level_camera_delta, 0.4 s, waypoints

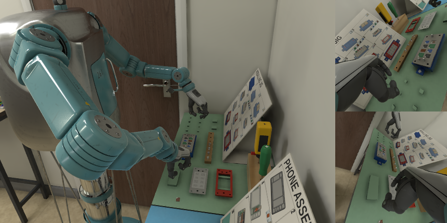R 10 571 656, 2 100 0, 69 -2 72, 11, tips 18 28 106, 17 66 108, 6 43 74. L 116 553 1024, 0 100 0, -79 1 62, 8, tips 18 -31 106, 18 -64 108, 6 -43 74. Base. Camera 624, -3 45 89, 100 6 0

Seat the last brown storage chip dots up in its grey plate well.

R492514436501468501499t500500500i500500500m500500500 L501500500500499500501t500501500i500500500m500500500 B500499500
